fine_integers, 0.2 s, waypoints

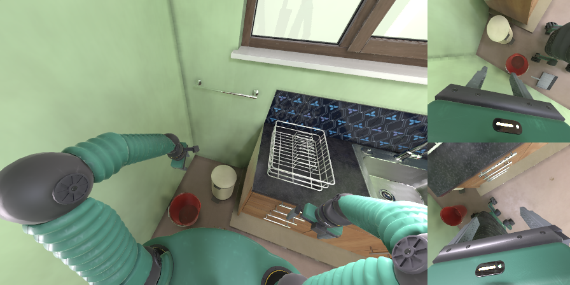R 275 -339 967, 0 -1 -100, -45 -89 0, 110. L 479 215 1009, 31 0 -95, -95 -3 -31, 61. Base. Head 8 50. Camera 108 19 1641, 64 9 -77, 14 -99 1
27516,-33898,96735,30532,-7189,74,11000,47919,21517,100940,-20875,20200,-3281,6103,0,0,0,1412,8719

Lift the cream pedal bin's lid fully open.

27572,-34294,96535,30590,-7096,-58,11000,47975,21121,100940,-20867,20144,-3203,6103,4858,-3528,-1988,1388,8723
